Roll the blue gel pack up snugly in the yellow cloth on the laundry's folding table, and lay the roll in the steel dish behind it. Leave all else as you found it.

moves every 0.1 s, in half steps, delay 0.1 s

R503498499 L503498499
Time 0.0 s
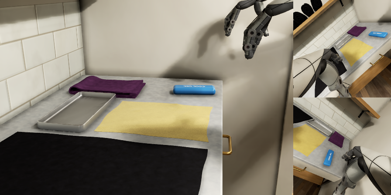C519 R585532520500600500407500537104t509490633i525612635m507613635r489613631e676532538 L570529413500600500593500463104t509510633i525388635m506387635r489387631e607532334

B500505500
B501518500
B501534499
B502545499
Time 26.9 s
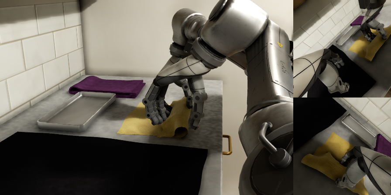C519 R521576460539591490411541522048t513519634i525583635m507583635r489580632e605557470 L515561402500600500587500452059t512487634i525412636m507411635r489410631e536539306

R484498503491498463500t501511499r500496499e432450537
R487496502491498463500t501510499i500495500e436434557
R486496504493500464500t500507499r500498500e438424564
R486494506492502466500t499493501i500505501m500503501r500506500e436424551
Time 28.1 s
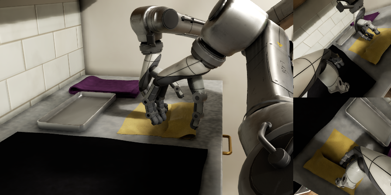C519 R517571460566573484429568517048t513519634i525583636m507583635r489584631e583531491 L515561402500600500587500451059t512487634i525412636m507411635r489410631e536539305

R525474493509500538500t498490500i500510500m500510500r500510500e555486551
R530480493509500538500r500507500
R532488491509500538500 L501498498
R532494491509500538500
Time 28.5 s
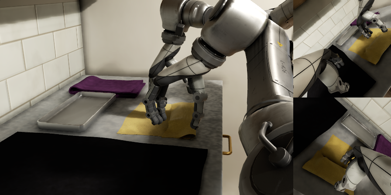C519 R521567460542590490412543521070t512508634i525594636m507594635r489595631e595529503 L515561402500600500587500451059t512487634i525412636m507411635r489410631e536539305

R530498491509500538500
R530502493509500538500
R528506492509500538500e577540489
R523510493509500538500
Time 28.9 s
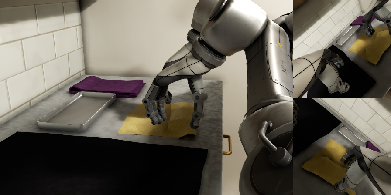C519 R526567458515599496404516523071t511507634i525594636m507594635r489595631e611533505 L515561402500600500587500451059t512487634i525412636m507411635r489410631e536539305

R519512493508500534500
R516512497507500530500
R511510497507500525500
R507508498505498518500
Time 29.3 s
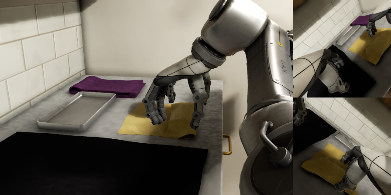C519 R528570458491600502403491523071t511507634i525594636m507594635r489595631e626540502 L515561402500600500587500451059t512487634i525412636m507411635r489410631e536539305

R503506497503498511500
hold
hold
hold
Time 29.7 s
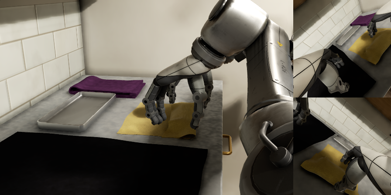C519 R528571458484599503404484522071t511507634i525594636m507594635r489595631e632542501 L515561402500600500587500451059t512487634i525412636m507411635r489410631e536539306

hold
hold
hold
R502498501
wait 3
R499520497501500503500
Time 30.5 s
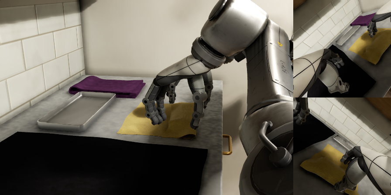C519 R528571458485599503404484522071t511507634i525594636m507594635r489595631e632542501 L515561402500600500587500451059t512487634i525412636m507411635r489410631e536539306

R497542497i500499500m500498500r500498500
R497544497501500503500t501503500i500496500m500495500r500495500
R498534499t501507500i500492500m500492500r500492500
R500518500t502510500i500490500m500490500r500490500
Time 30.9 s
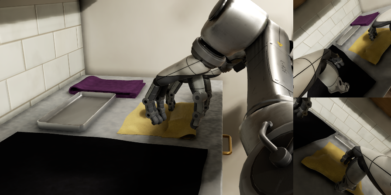C519 R528577458483599504404483522068t512508634i525593636m507592635r489593631e634544498 L515561402500600500587500451059t512487634i525412636m507411635r489410631e536539306

R501506498t502510500i500496500m500495500r500495500
Rt500503500i500495500m500495500r500495500
R503502497t500503500
Rt501504500
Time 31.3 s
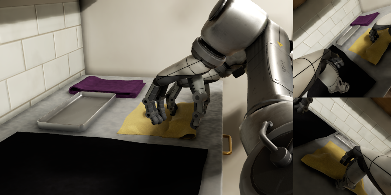C519 R527580458483598504404482522055t513515635i525586636m507586635r489584631e635545497 L515561402500600500587500451059t512487634i525412636m507411635r489410631e536539306

R503502499499500497500
R497500501497500484500
R491496501493500470500m500499500e438476522
R487494500491500463500t500506499i500496499r500496500e423470524
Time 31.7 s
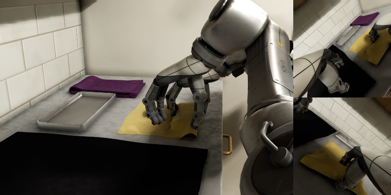C519 R527580458486599503403486522055t512514635i525585636m507585635r489583631e633545498 L515561402500600500587500452059t512487634i525412636m507411635r489410631e536539305

R487494502491500462500t501511498i500493499m500497499
R489494503493500462500t501517498i499491499m500495499
R489494501493500462500t501517498
R489494501493500464500t501517498
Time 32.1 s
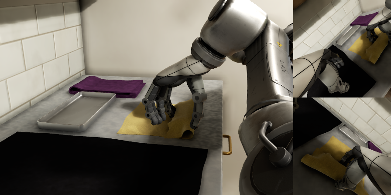C519 R525579458513599497403513522054t513514634i525584635m507584635r489582632e618539502 L515561402500600500587500452059t512487634i525412636m507411635r489410631e536539306

R487494502493500464500t501517498i500491499r500496500
R487496502491500463500t501517498m500495500
R487496502491500463500t501517498i500491499
R487496502493500464500t501517498r500496499
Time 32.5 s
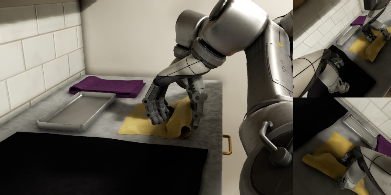C519 R523578459538592491410539520051t513515634i525583635m507583635r489581632e604534502 L515561402500600500587500452059t512487634i525412636m507411635r489410631e536539306

R487494502493500464500t501517498i499491499m499495499r500496499
R487494500493500464500t501517498r500496500e432464491
R487496502493500464500t501516498r500496500e430452497
R487496502492500466500t501514498e431450493
